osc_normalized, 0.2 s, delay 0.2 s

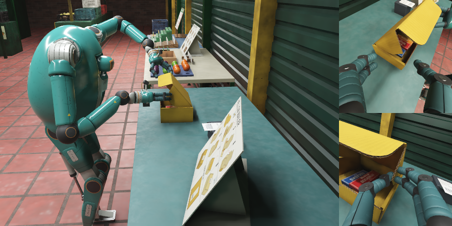R 471 -97 920, 92 37 -12, 38 -87 32, 1, tips 0 -10 146, 12 11 147, -12 3 146. L 449 195 955, 38 -66 -65, -84 -54 5, 80, tips 0 49 146, 12 -48 146, -12 -48 147. Base. Camera 454 -1526 1410, 1 93 -37, 100 -2 -1

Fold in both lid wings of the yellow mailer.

[0.000, 0.000, 0.000, 0.000, 0.000, 0.000, 1.00, 0.000, 0.000, 0.000, 0.000, 0.000, 0.000, 0.000, 0.000, 0.000, 0.046, -0.061, 0.052, 0.003, 0.091, -0.214, -0.28, 0.000, 0.000, 0.000, 0.000, 0.000, 0.000, 0.000, 0.000, 0.000, 0.000, 0.000, 0.000]
